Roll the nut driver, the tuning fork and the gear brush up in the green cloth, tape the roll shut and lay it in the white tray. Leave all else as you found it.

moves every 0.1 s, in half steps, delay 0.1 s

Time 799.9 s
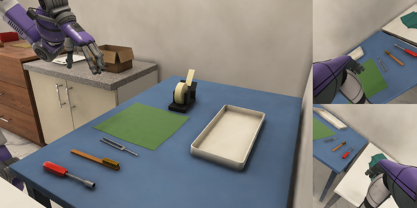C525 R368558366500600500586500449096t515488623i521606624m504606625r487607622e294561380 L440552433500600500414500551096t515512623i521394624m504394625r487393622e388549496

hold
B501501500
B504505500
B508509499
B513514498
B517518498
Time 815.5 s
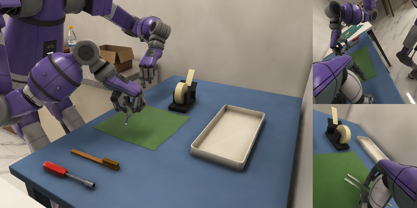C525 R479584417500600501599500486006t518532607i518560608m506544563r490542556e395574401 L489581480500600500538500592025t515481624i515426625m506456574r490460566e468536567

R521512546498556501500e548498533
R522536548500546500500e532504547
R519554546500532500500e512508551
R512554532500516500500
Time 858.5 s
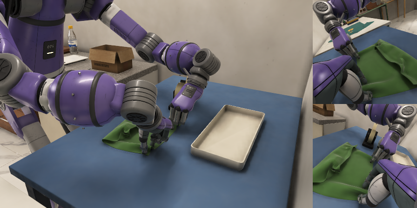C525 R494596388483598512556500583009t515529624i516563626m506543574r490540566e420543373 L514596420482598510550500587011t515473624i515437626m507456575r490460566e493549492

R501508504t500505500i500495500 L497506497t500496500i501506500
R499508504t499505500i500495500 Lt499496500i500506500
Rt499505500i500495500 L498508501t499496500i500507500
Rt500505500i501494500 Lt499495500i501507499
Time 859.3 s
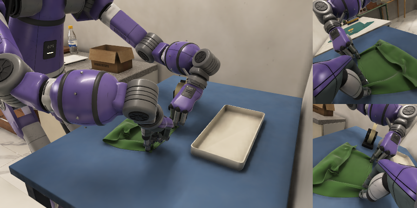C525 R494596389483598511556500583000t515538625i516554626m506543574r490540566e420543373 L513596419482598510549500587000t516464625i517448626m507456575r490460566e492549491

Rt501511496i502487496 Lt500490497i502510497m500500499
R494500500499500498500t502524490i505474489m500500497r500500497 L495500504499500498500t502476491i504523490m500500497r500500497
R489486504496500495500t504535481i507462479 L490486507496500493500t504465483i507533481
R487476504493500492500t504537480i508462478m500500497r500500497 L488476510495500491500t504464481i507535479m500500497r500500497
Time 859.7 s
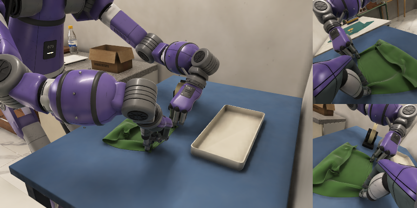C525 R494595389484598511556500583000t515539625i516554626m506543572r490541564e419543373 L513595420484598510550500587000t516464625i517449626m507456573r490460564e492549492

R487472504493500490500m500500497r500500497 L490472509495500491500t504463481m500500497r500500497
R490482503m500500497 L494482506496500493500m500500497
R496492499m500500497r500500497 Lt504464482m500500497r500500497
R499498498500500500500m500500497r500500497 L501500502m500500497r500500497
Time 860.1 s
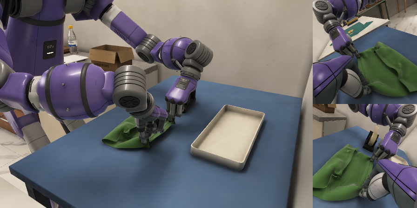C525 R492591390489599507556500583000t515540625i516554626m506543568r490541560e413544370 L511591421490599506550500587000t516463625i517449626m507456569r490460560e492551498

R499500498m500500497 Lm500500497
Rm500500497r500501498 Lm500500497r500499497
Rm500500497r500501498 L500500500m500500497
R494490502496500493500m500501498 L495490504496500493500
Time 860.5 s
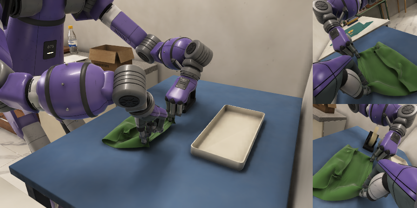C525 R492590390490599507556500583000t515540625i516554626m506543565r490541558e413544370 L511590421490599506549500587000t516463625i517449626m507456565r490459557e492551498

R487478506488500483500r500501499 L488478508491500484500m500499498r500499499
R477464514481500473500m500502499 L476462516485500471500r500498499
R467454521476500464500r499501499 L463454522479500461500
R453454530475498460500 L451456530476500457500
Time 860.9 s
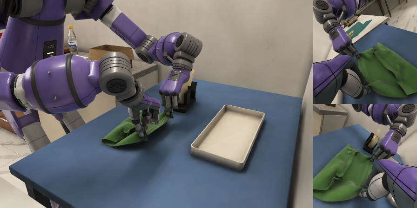C525 R489585392505600496556501583000t515540625i516554626m506545563r490542556e406545366 L508585423505600497549500587000t515463625i517449626m507455563r490457556e491553506

R440462536475498460500 L441462538476500459500
R433472540475500462500 L433472540477500461500
R428480544475500462500 L430480543480500462500
R430494543476500464500 L432496543480502464500
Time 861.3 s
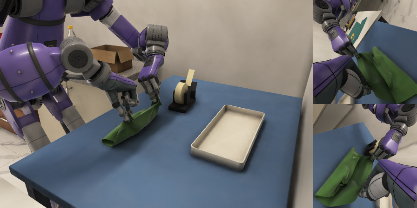C525 R475577400537590475556500583000t515540625i516554626m506545563r489543556e380546362 L494576431538590479549500587000t515463625i517449626m507455563r490457556e481557529

R435510540479500467500 L435510540481502466500
R438522537481498468500 L439522538476506472500
R443528533484496469500 L446528536474510477500
R452536528483498474500 L453536532478504476500
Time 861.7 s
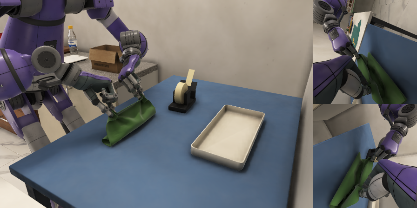C525 R464579407555576465555499584000t515540625i516553626m506545563r489543556e365548365 L483579438554577465552503585000t515463625i517449626m507455563r490457556e471558543

R462542525482502476500 L461542523485496471500
R474546517484504482500 L471546515491492473500
R482544510487502485500 L480546511498492480500
R487542506490500488500 L488542508500496485500
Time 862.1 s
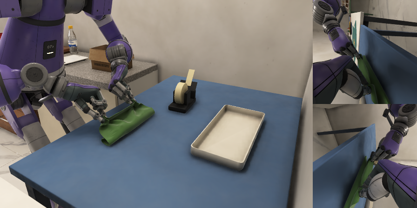C525 R457588412566561456555500583000t515540625i516553626m506545563r489543556e348553377 L476588443569560459550501587000t515463625i517449626m507455563r490457556e448560555

R489538506493500490500 L492538507499498490500
R492526502496500493500t504528486i506470485m500499502r500500502 L493524504498500494500t503472486i505527485m500500501r500501502
Rt501507495i501492495m500498506r501499505 L497510503499500496500t501492496i501506496m500501506r500502506
Rt500489499i499512499m500500508r501498508 Lt500510500i499486500m500501510r500501507
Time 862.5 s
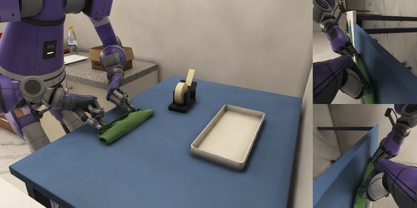C525 R455593413569556454555500583000t515539624i516554626m506544565r490542558e344554382 L474593443572556459550500587000t516462624i517448626m507455565r490458558e442560556

Rt500485500i498519500m500499509r500500507 Lt499514500i498483499r500501505
Rt500482501i499518499m500498504r500499505 Lt499517501i498482500m500500505r500501505
Rt500491501i499509500m500499503r500499503 Lt500508500i499491500
Ri500501500 Lt500502500i500498500m500500501r500501503
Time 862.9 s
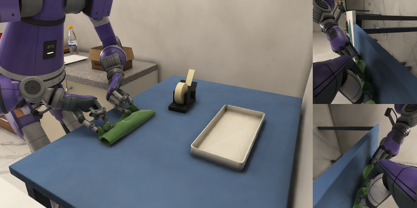C525 R455593413569556454555500583019t515523624i515572625m506543573r490541565e344554382 L475593444572556459550500587019t515477624i515429625m507456573r490459565e442560556

Rt500501500i500498500
Ri500498500 L501500502
R497500499 L501500504
R495500497i500501500 L500500506
R494500496t500505499i500496499 L500500506
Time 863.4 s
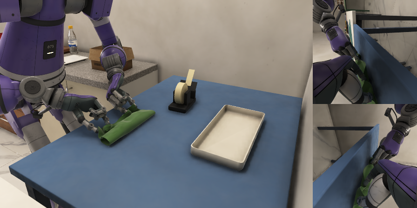C525 R455593412569556454555500583018t515524624i515570625m506543574r490540566e344554382 L475593444572556459550500587018t515476624i515430625m507456574r490460566e442560557

R494500496t501509498i501492498m500500497r500500497 L500500506
R494500496t501512498i501489498 L500500506
R488490502501502502500m500500497r500500497 L495490510501498502500
R478478505503502503500t500502500i500498500m500500497r500500497 L488478514499498504500
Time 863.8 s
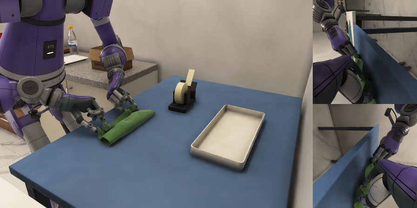C525 R454593412569556454555500583007t516532623i516564624m506543571r490540564e342553381 L475593445572556459550500587018t515476624i515430625m507456574r490460566e442559558

R482468485514502506500m500500497 L505468523495498516500
R493464458528504510500t499490502i499507502m500500502r500500502 L534464527491498530500
R505462442535508524500t499490502i499508502r500500505 L554462525501498544500
R510462438537512538500 L562462522518496555500e640420506
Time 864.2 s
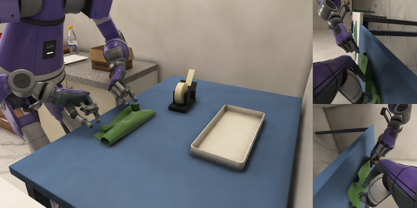C525 R450587408565564459557493582005t516533623i516562624m506543569r490540561e341545374 L476587450565563458548508587018t515476624i515430625m507456574r490460566e448552564

R510462440532520542500m500500502 L559462519526486555500e611442487
R511468448526532536500t500498500m500500502 L551466515527472544500e564484471
R510474459526534528500m500500502 L541472510517464534500e528512470
R511476463529532518500m500501502 L537478505507460527500e512518477
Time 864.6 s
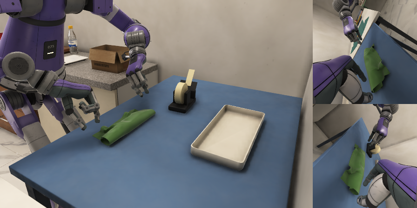C525 R452581396539587469571493570016t515525625i515569625m506543573r490540566e350533361 L488580455541588476534510594018t515476624i515430625m507456574r490460566e471541562

R514480464533530512500 L539482502501464529500e510508486
R514484466537528511500 L537484503494470535500e511496494
R513484469537526511500 L535484504491474537500e508492499
R512484471537524509500 L533484504492476534500
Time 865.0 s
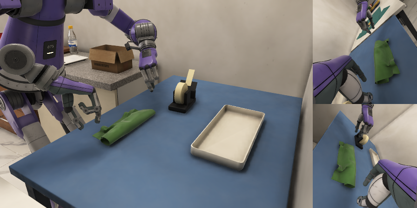C525 R454576388521597488587486547017t515524624i515569625m506544574r490540566e353529358 L496576456520597486503514599018t515476624i515430625m507456574r490460566e474542559

R510488474529520505500 L528488502493480530500
R507494481520514504500 L519494500494486521500
R503496491511508503500 L511496501497492511500
hold
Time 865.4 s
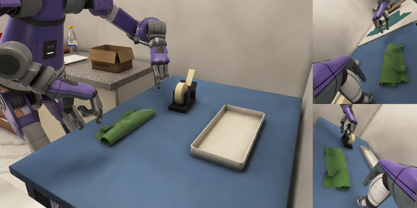C525 R456574384517599504593483533017t515524624i515569625m506544574r490540566e353528357 L500574456504598483487517598018t515476624i515430625m507456574r490460566e475542558

hold
hold
Lt500502501i500497501m499500502
Lt500510502i500487502m499501514
Lt500523502i504476502m498485537
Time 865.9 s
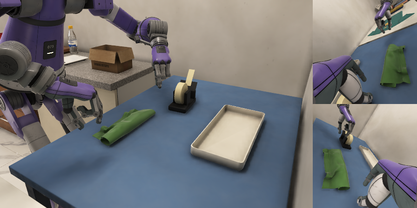C525 R456574384516599505594483531017t515524624i515569625m506544574r490540566e353528357 L501574457502599483486517597020t515477625i515428626m506456575r490460566e475541558

Lt500530499i504472499m498453547
Lt500526496i507478497m500440535
Li506488497m502458514
Lm502477501
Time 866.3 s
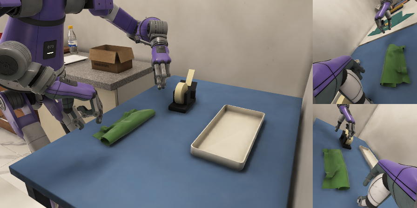C525 R456574384516599505593483531017t515524624i515569625m506544574r490540566e353528357 L501574457502599483486517597091t515508624i521397625m505408626r490460566e475541558

Lm501491499
Li500499500
Lm500498500
hold
hold
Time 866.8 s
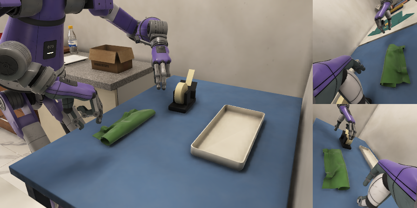C525 R456574384516599505593483531017t515524624i515569625m506544574r490540566e353528357 L501574457502599483486517597096t515512623i524394624m506394625r490460566e475541558

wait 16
L504478499t500496501i500501500m500501500
L510454497500496500500t500487502i500506501m500507500
L519428494501488502500t500482502i500512501m500512500
L531414492501478504500t500485501i500514501m500512500
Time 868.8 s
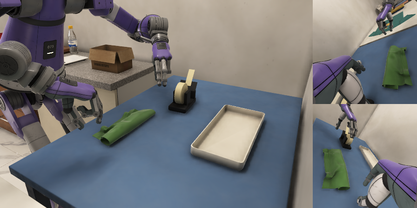C525 R456574384516599505593483531017t515524624i515569625m506544574r490540566e353528357 L502569456503599483485517597096t515508624i523397625m506396625r490460566e477540558

L550424492503458503500t500489500i500512500m500512500
L567446493504436505500t500489500i500511500m500512500
L572470496504426507500t500486500i500511500m500512500
L573484498504424507500t500487500i500511500m500512500
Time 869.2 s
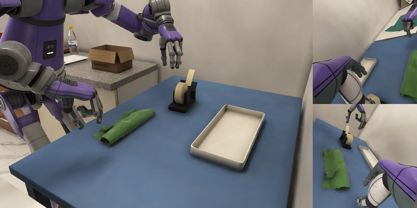C525 R456574384516599505593483531017t515524624i515569625m506544574r490540566e353528357 L512554455504599486455514588063t515491625i523413626m506412625r490460566e485539550

L573492498506422506500t500490500i500511500m500512500
L573498498506422506500t500496500i500512500m500512500
L569502499506424506500t500498500i500506500m500505500
L562504503506424506500t500497500i500505500m500505500
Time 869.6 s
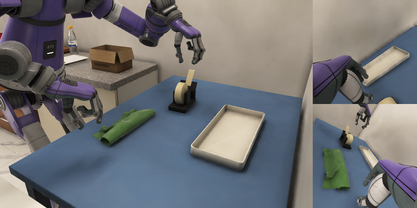C525 R456574384516599505593483531017t515524624i515569625m506544574r490540566e353528357 L528551455505600492414508550036t515478625i523427626m506427625r490460566e492542535

L550508511506424506500t501493498i500504499m500503499r500500499
L534514521506426506500t500498500i500501500m500502500r499500500e517496448
L496522535506438504500r499500500e528446514
L456528554503452503500r500500501e532402574
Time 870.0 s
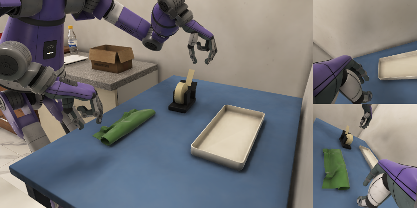C525 R456574384516599505593483531017t515524624i515569625m506544574r490540566e353528357 L538552457502600498400501496026t515473624i523433625m506432625r490460566e497543521

L429530573499466504500e511412595
L419526574494478508500r501500500e488446588
L438506574481470514500e477444591
L469486575469454520500e470428591
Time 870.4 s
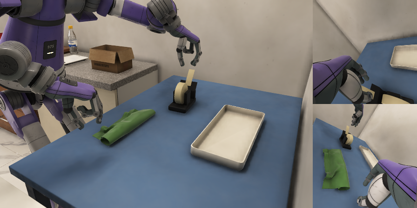C525 R456574384516598505593483531017t515524624i515569625m506544574r490540566e353528357 L526557470500600497405499469029t515475625i523431626m506431625r490460566e500526537

L504472566462446525500e465432582
L526470555458442526500
L535486550455440525500
L536506547457442524500
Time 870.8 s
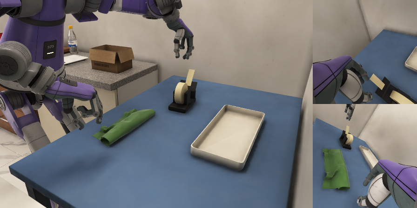C525 R456574384516598505593483531017t515524624i515569625m506544574r490540566e353528357 L526552484491593464429468437029t515475625i523431626m506431625r490460566e490511559

L535528543459444524500
L532544534462448520500
L520546510478468511500
L507538489491486505500
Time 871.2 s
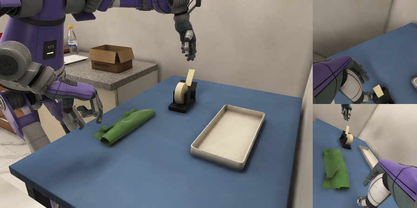C525 R456574384516598505593483531017t515524624i515569625m506544574r490540566e353528357 L532557491495579439461442429029t515475625i523431626m506431625r490460566e484505566

L500522485
hold
hold
hold
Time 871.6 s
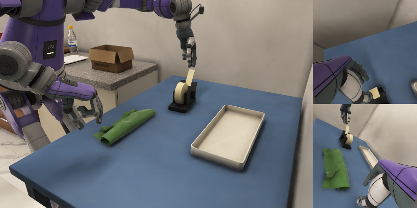C525 R456574384516599505593483531017t515524624i515569625m506544574r490540566e353528357 L533562489498576435467438429029t515475625i523431626m506431625r490460566e484507565

L501510491
L503520482
L504526480
L502526480
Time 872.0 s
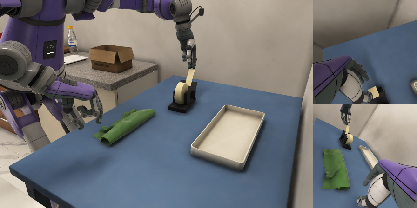C525 R456574384516599505593483531017t515524624i515569625m506544574r490540566e353528357 L534564487497576435466438429029t515475625i523431626m506431625r490460566e486509564

L500524481
L499520484
L499512490
hold
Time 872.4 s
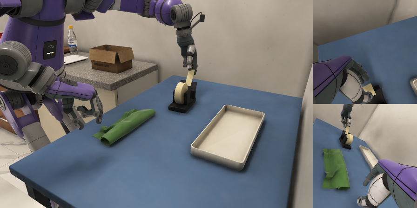C525 R456574384516599505593483531017t515524624i515569625m506544574r490540566e353528357 L534569483497576435466438429029t515475625i523431626m506431625r490460566e488513561

hold
Lt500496500i500504500m500503500
Lt500494500i500506500m500505500
Lt500494500i500506500m500505500
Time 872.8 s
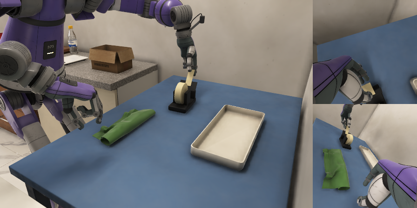C525 R456574384516599505593483531017t515524624i515569625m506544574r490540566e353528357 L534570483497576435466438429025t515473625i523433626m506433625r490460566e488514560

Lt500494500i500506500m500505500
Lt500495500i500506500m500505500
Lt500495500i500506500m500505500
Lt500494500i500506500m500505500
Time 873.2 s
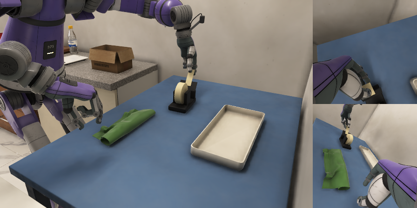C525 R456574384516599505593483531017t515524624i515569625m506544574r490540566e353528357 L534570483497576435466438429011t515466625i524441626m506439625r490460566e488514560

Lt500494500i500506500m500505500
Lt500494500i500506500m500505500
Lt500495500m500505500
Lt500494499i500507498m500505499
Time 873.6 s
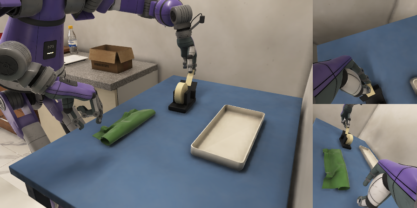C525 R456574384516599505593483531017t515524624i515569625m506544574r490540566e353528357 L534570483498576435466438429000t515460625i524448626m506445626r490460566e488514560

Lt500494499m500506499
Lt500494499m500506499
Lt500498499i499502499
Lt501493498i498503499m500503498
Lt501487496i497506498m499505497r500500498
Lt502481493i497508497m499507495r500500497
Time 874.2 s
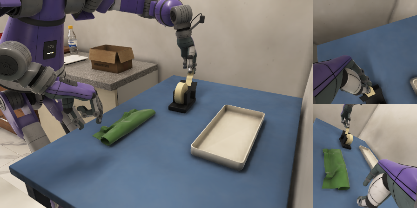C525 R456574384516599505593483531017t515524624i515569625m506544574r490540566e353528357 L534570483498576435466438429000t514460626i524450626m507449626r490460566e488514560

hold
Lr500500497
Lr500500497
L499500498501500497500
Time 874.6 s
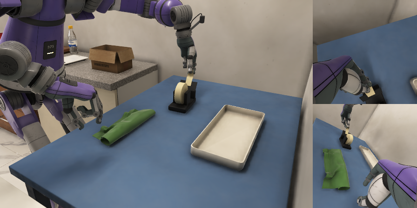C525 R456574384516599505593483531017t515524624i515569625m506544574r490540566e353528357 L534570483498576435466438429000t514458625i524451625m506448626r490460562e488514560

L498498494507500496500r500500497
L496496489513500494500
L493492483522500491500r500499497
L491488478529500486500
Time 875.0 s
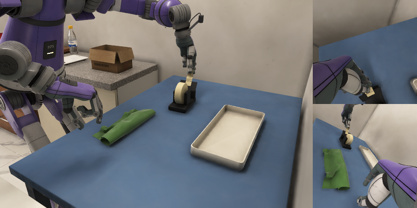C525 R456574384516599505593483531017t515524624i515569625m506544574r490540566e353528357 L533569482500581441464445425000t514458625i524451625m506448626r490460559e489515558

L490486474531500486500
L490482474527500487500r499499498
L492474482520500489500
L493466485513500494500r500499499
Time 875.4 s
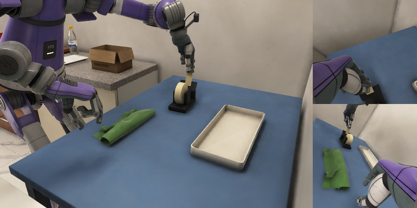C525 R456574384516599505593483531017t515524624i515569625m506544574r490540566e353528357 L531566477509591458460465415000t514458625i524451625m506448625r490458557e496522548

L494460489r500499499
L495458491
L496458493r500499500e510478493
L498464494e511472494
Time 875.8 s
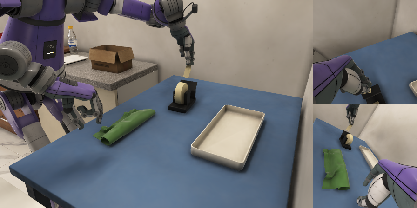C525 R456574384516599505593483531017t515524624i515569625m506544574r490540566e353528357 L530557475510592462459469414000t514458625i524451625m506448625r490457555e499522542

L499480496e506482498
L500496500500500500500
L500500500
hold
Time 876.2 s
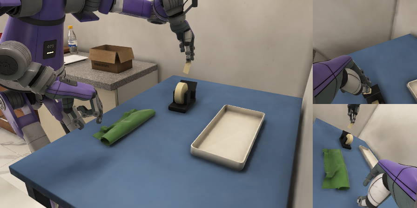C525 R456574384516599505593483531017t515524624i515569625m506544574r490540566e353528357 L530554475511592462459469414000t514458625i524451625m506448625r490457556e500518542

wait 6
Rt502501500i500503500
Rt522508499i500515501m499499510r500499504
Rt544530489i503544493m498519539r499504526
Rt549549472i507562479m496568549r496539552
